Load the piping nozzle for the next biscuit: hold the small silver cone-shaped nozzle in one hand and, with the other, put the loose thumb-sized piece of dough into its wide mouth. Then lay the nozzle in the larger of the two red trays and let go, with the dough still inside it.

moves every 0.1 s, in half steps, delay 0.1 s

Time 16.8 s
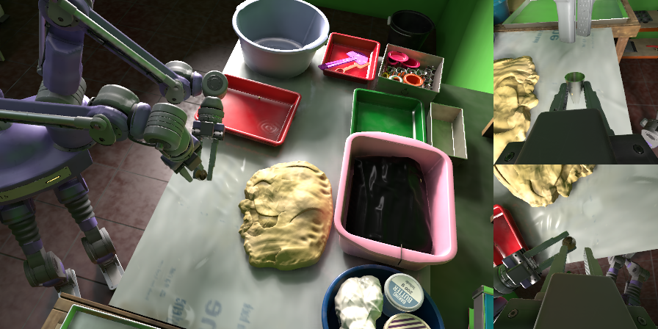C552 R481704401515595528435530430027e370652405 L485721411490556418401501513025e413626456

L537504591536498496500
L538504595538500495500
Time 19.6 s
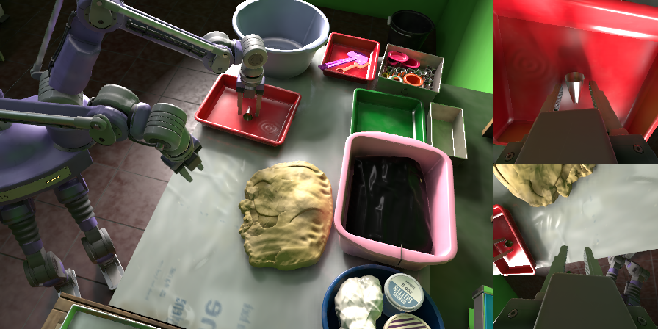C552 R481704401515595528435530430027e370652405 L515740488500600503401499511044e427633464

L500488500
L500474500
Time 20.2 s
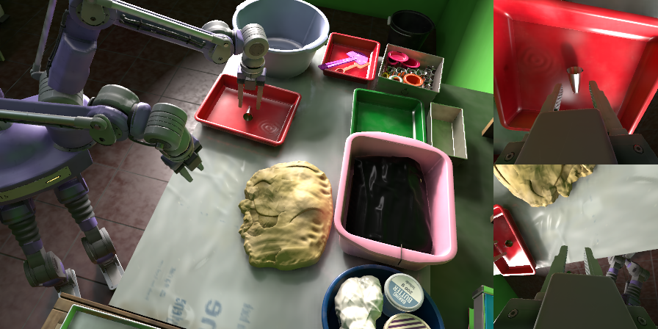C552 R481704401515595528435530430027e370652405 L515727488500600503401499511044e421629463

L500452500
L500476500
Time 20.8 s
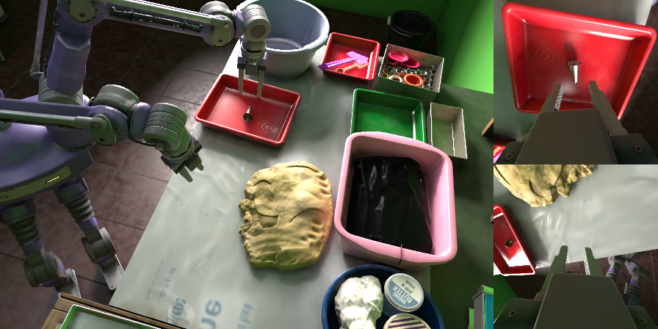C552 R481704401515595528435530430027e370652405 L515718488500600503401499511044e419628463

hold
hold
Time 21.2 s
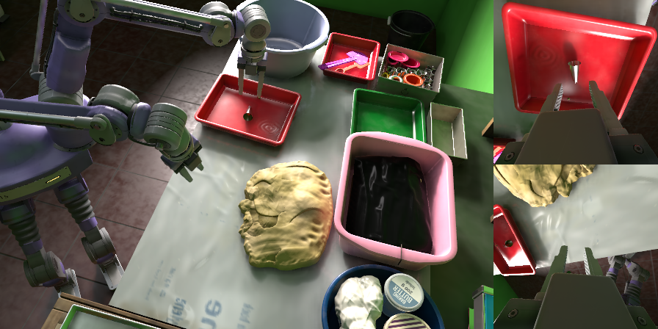C552 R481704401515595528435530430027e370652405 L515718488500600503401499511044e419628463

hold
hold
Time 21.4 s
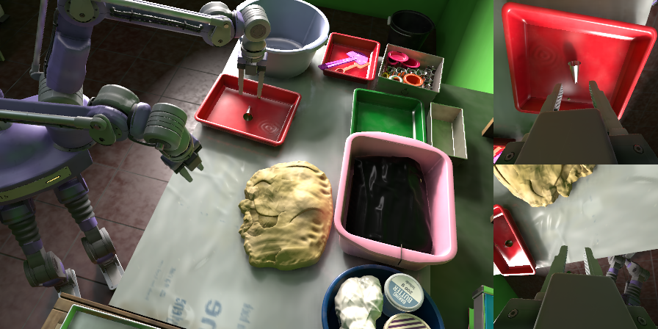C552 R481704401515595528435530430027e370652405 L515718488500600503401499511044e419628463

done
